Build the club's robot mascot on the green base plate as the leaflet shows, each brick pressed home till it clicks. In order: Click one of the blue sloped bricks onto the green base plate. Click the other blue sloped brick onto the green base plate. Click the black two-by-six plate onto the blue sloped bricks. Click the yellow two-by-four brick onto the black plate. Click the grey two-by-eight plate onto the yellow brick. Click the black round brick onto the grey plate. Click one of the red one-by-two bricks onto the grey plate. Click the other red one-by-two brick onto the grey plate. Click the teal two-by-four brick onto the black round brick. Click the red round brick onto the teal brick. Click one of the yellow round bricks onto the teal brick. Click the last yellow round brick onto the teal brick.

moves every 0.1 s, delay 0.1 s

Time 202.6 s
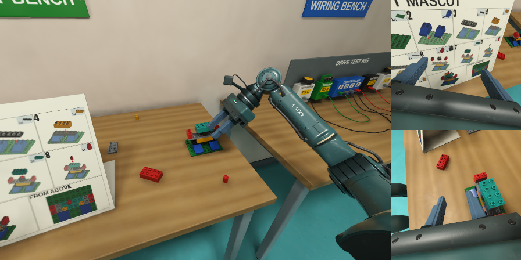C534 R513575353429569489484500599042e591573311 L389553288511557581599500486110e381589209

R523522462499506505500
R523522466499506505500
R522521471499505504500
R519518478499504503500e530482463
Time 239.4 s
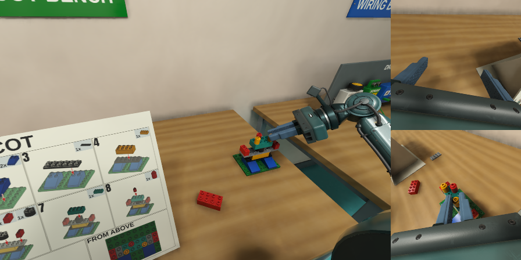C534 R557575352418554520523499597014e616580275 L346566274511557581599500486110e382584191

hold
R500500500500500500510
R500500500500500500509
hold
hold
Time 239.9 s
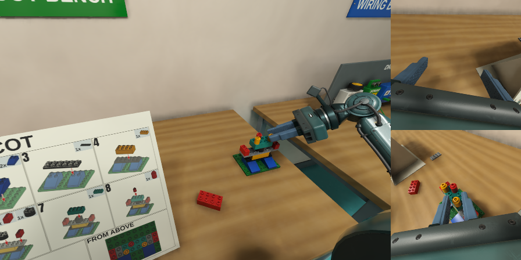C534 R557575352418554520523499597024e616580276 L346566274511557581599500486110e382584191

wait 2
R500490500499500499500
R501480500
R509475498
R519475496500500500540
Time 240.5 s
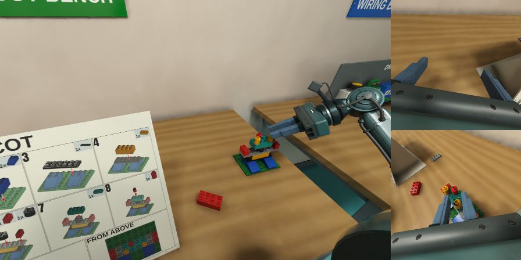C534 R557571352419555520523500597023e617577277 L346566274511557581599500486110e382584191

R531478493500500500540
R538483491500500500540
R540489490500500500536
R538492491
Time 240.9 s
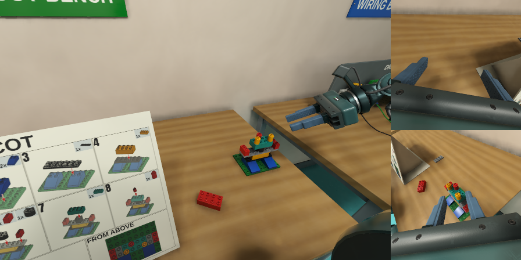C534 R569561349419555520524500597044e619573276 L346566274511557581599500486110e382584191

R531494493
R522495495e504494496
R511497497e504494496
hold
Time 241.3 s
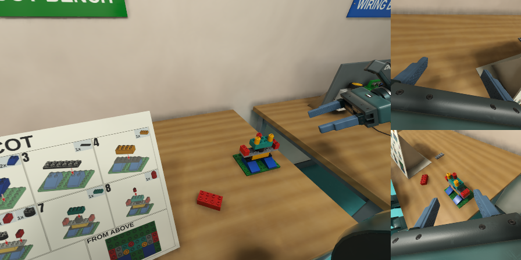C534 R583558346419555520524500597071e620572274 L346566274511557581599500486110e382584191

hold
R500500500
hold
hold
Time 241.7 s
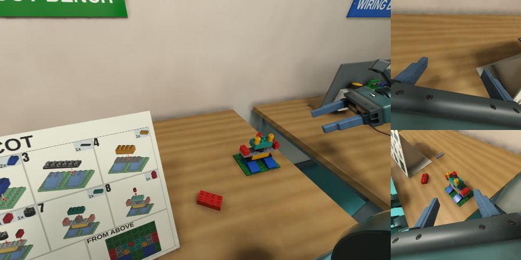C534 R583558346419555520524500597071e620571274 L346566274511557581599500486110e382584191

hold
hold
hold
hold
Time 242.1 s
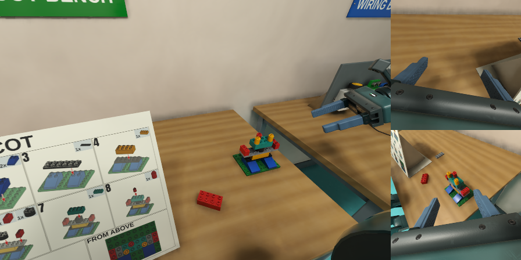C534 R584558346419555520524500597071e621571274 L346566274511557581599500486110e382584191

done
